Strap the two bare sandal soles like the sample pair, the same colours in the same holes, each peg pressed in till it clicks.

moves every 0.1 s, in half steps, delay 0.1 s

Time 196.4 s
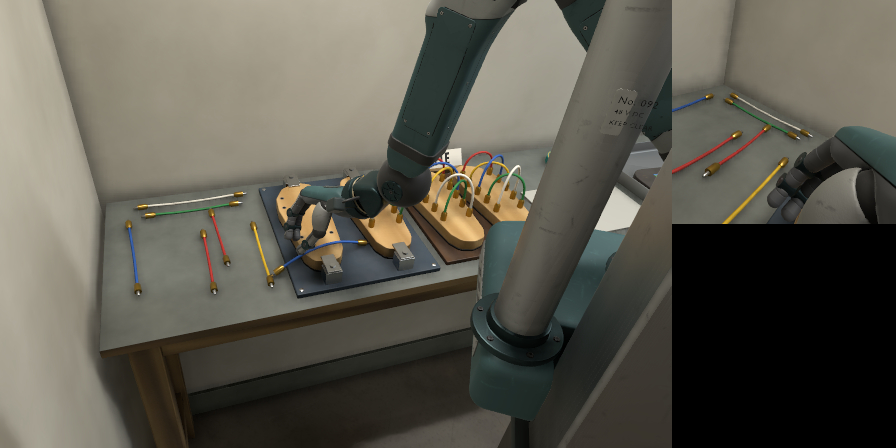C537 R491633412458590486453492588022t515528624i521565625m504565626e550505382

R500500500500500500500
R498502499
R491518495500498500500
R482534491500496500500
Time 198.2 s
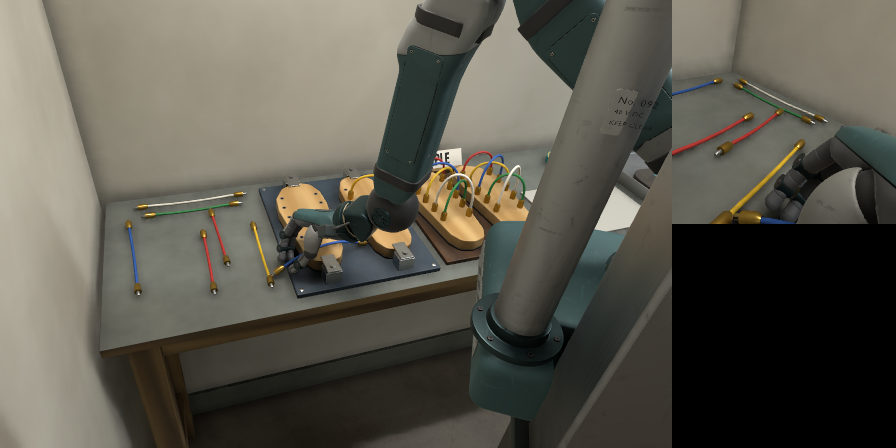C537 R488644411458590485452492587015t515531624i522562625m504561625e542514386

Rt501504500i499497499m500496499
Rt501504500i499496499
Rt501504500i500496499m500496499
Rt501505500m500496500
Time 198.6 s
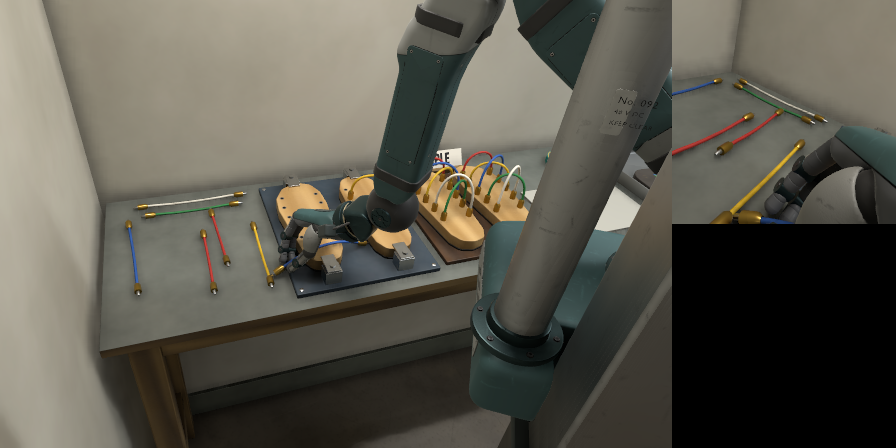C537 R488644411458590485452492587006t516536624i521558625m504556623e542514386

Ri500497499m500496499
Ri500496500m500496499
Ri500496499
R500490500499500497500
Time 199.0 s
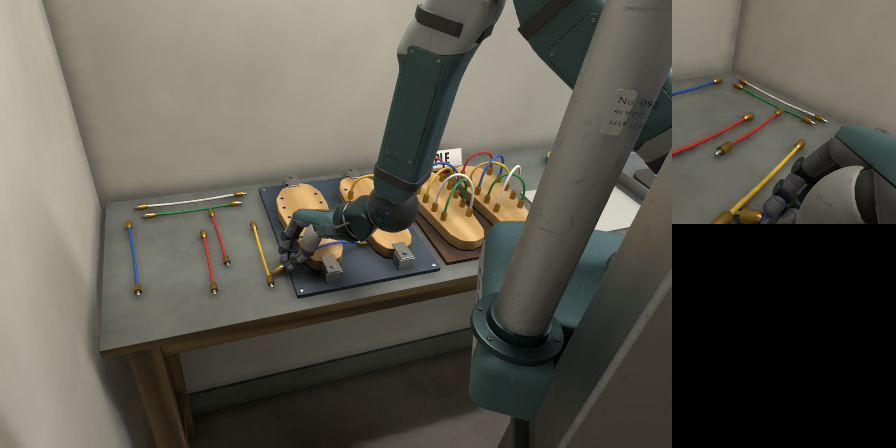C537 R488644411458590485452492587000t516539625i521556625m504552623e542514386

R502474501497500497500i499495498
R506450502496500494500
R509430504497500492500
R517412506498500493500
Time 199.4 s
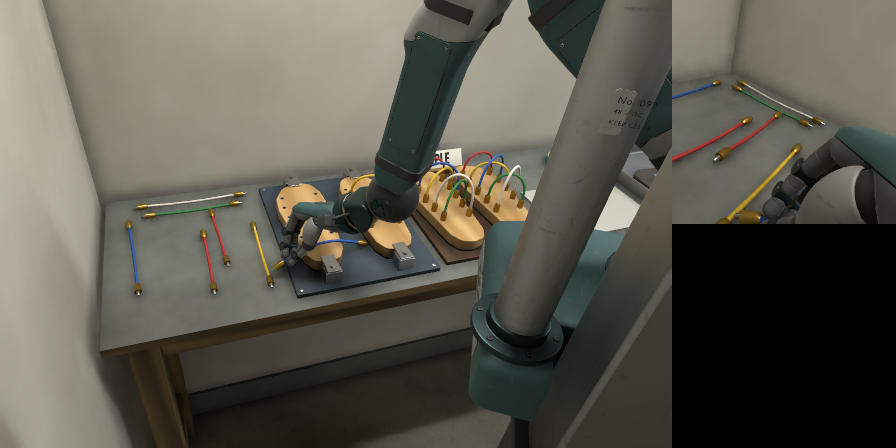C537 R488639411460590483452495587000t516539625i521554624m504551623e546509384

R525402507500500494500
R531396510504500495500
R532396510506500496500
R534406517507496492500
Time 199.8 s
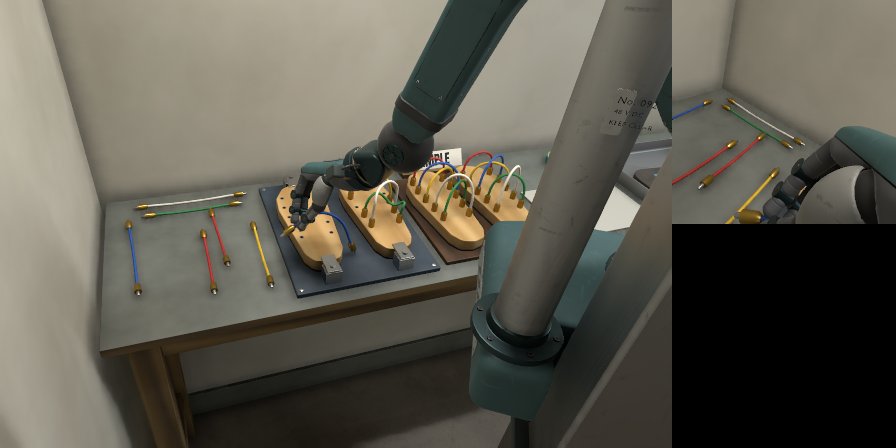C537 R493619413464592484452496587000t516539625i521554625m504551623e561494375

R534422528513488483500
R528446539516482476500
R522470543514478473500
R518488543513476471500
